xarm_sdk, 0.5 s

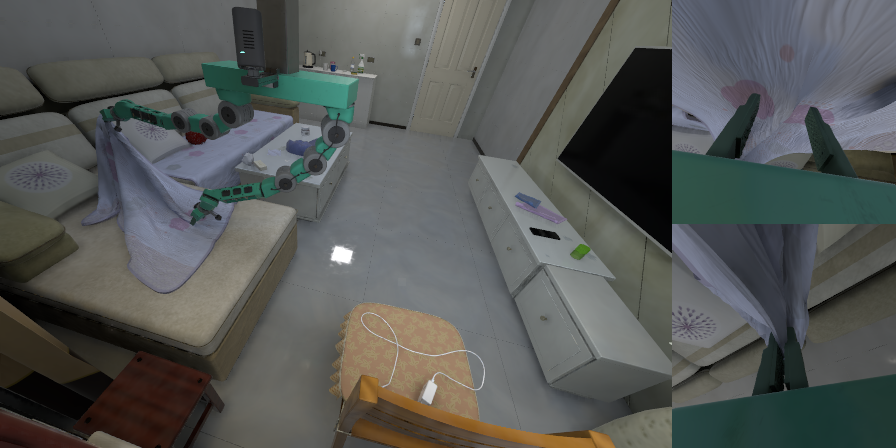R -24 -1135 813, -5 -91 -41, 95 -18 27, 4. L 208 -442 461, -6 -61 -79, 100 -9 0, 60. Base. Camera 1012 506 1334, -76 -16 -63, -28 96 9
right.set_servo_cartesian([-24.1, -1135.3, 813.5, 147.2, 60.7, 50.2])
right.set_gripper_position(36)
left.set_servo_cartesian([207.9, -441.8, 461.3, -179.8, 37.8, 85.0])
left.set_gripper_position(488)
base.move(0.0, 0.0, 0.0)

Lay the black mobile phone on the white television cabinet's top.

right.set_servo_cartesian([-24.3, -1137.2, 815.4, 146.4, 60.9, 49.6])
right.set_gripper_position(10)
left.set_servo_cartesian([207.8, -452.0, 441.3, -179.9, 37.9, 85.0])
